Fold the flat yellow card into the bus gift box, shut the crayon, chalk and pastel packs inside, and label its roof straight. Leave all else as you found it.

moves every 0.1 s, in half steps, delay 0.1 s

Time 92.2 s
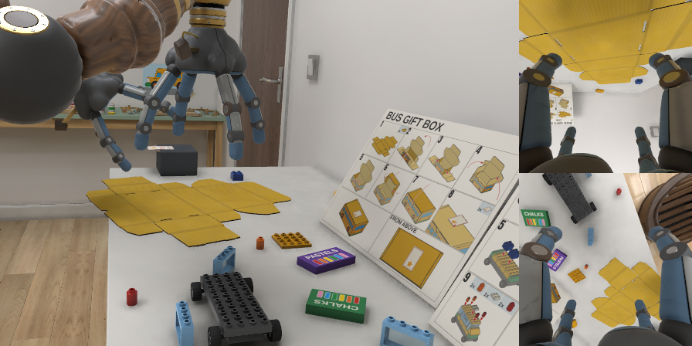C514 R477537462500600500448500585195t500390679i609500679m500609679r391500679e440507373 L435549542569567527430552549195t500610679i610500679m500390679r390500679e337511614

Re510502502 Le504512503
Re509502500 Le503510501
L498500501
Re505502502 Le501506502
hold
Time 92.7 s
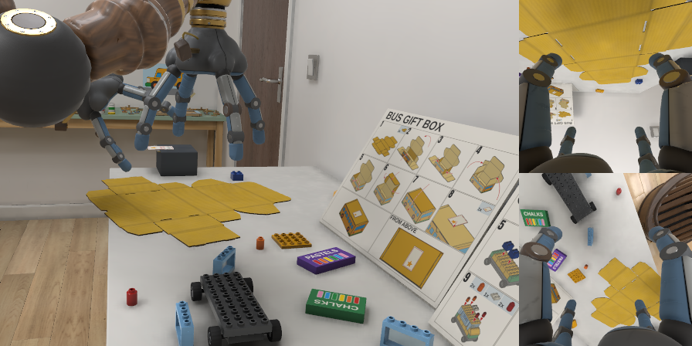C514 R477537462500600500448500585195t500390679i609500679m500609679r391500679e442507373 L435549542569567527430552549195t500610679i610500679m500390679r390500679e338514614

hold
hold
hold
R502518521502516508500t500504500i496500500m500496500r504500500e515484508 L500516496t500496500i495500500m500505500r505500500
R509534543504532516500t500510500i490500500m500490500r510500500e526468516 L505532488t500490500i490500500m500510500r510500500
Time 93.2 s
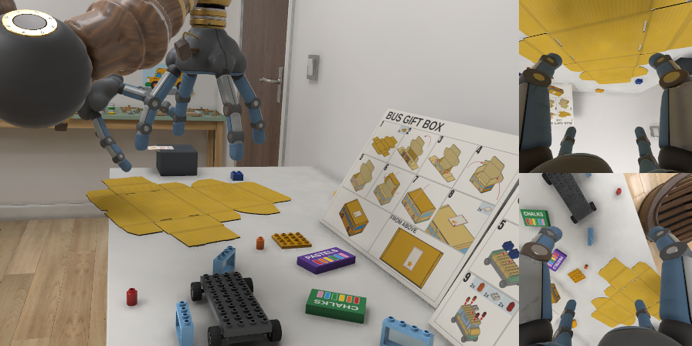C514 R477537462499600500450499586195t500390679i609500679m500609679r391500679e443507373 L435550542569567527430552549195t500610679i610500679m500390679r390500679e338515615

R513540550503538519500t500512500i488500500m500488500r512500500e530462518 L509538486t500488500i488500500m500512500r512500500
R513538550504538516500t500510500i489500500m500489500r511500500e528464519 L507536487t500490500i489500500m500511500r511500500
R511538551504538516500t500506500i489500500m500489500r511500500e526468520 L506534486t500493500i489500500m500511500r511500500
R510538549507540517500t500505500i489500500m500489500r511500500e518488527 L503534485t500495500i489500500m500511500r511500500
R512538548507540517500t500505500i489500500m500489500r511500500e508516532 L504536487t500495500i489500500m500511500r511500500
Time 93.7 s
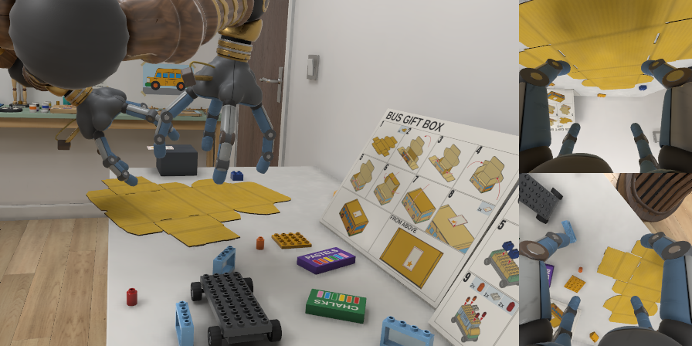C514 R481549477483598506485491598167t500405679i592500679m500592679r408500679e450498377 L438560538569567527430552549167t500594679i592500679m500408679r408500679e340519611

R512538548507538517500t500507500i489500500m500489500r511500500 L507536487t500494500i489500500m500511500r511500500
R512540548506538515500t500508500i489500500m500489500r511500500 L506536486t500492500i489500500m500511500r511500500
R510540549504538516500t500508500i489500500m500489500r511500500 L506534486t500492500i489500500m500511500r511500500
R510538549504538516500t500508500i489500500m500489500r511500500 L507534487t500491500i488500500m500512500r512500500
R510538549506538515500t500509500i489500500m500489500r511500500 L507534487t500491500i488500500m500512500r512500500
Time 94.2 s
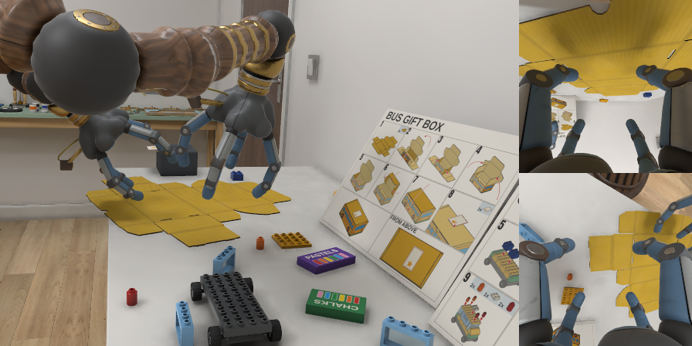C514 R484560490471594519524488596139t500416679i575500679m500575679r425500679e451505387 L440571534569567527430552549139t500584679i575500679m500425679r424500679e341524606

R510540549506538515500t500509500i488500500m500488500r512500500 L506536486t500491500i488500500m500512500r512500500e507510487
R509540547505538518500t500509500i488500500m500488500r512500500 L506532486t500491500i488500500m500512500r512500500
R511538546504538516500t500509500i488500500m500488500r512500500 L503518492t500491500i488500500m500512500r512500500
R510538549506538515500t500511500i488500500m500487500r513500500 L497506499t500489500i488500500m500512500r512500500
R509538547506538515500t500512500i487500500m500487500r513500500 Lt500488500i487500500m500513500r512500500
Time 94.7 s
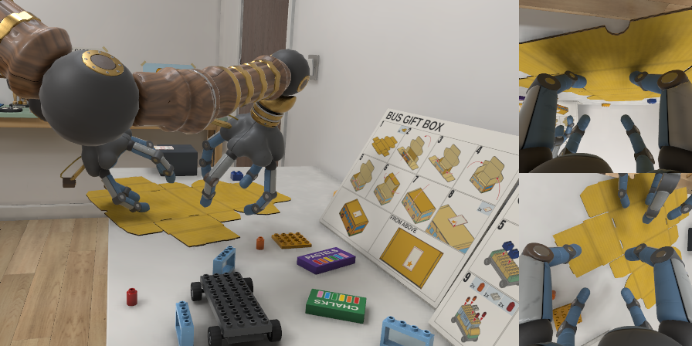C514 R488571504465587535559492580108t500431679i558500679m500558679r442500679e449515397 L442578531569567527430552549107t500569679i558500679m500442679r442500679e343527603

R509540547504538516500t500512500i487500500m500487500r513500500 Lt500488500i487500500m500513500r513500500
R511538546506536515500t500513500i487500500m500487500r513500500 Lt500487500i487500500m500513500r513500500
R509534543505534513500t500513500i487500500m500487500r513500500 Lt500487500i487500500m500513500r513500500
R502520526502522508500t500513499i487500499m500487499r513500499 Lt500487500i487500500m500513500r513500500
R498506510t500513499i487500499m500486499r514500499 Lt500487500i487500500m500513500r513500500
